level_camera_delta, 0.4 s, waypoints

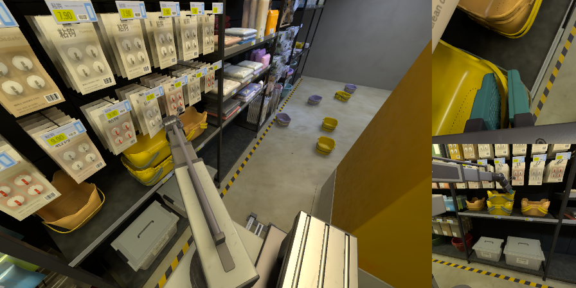R -233 550 763, -12 71 69, 99 17 0, 12. Base. Head -57 41. Camera 1747, 0 65 76, 100 0 0

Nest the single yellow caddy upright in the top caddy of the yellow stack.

R500568500500500500488 B500500500
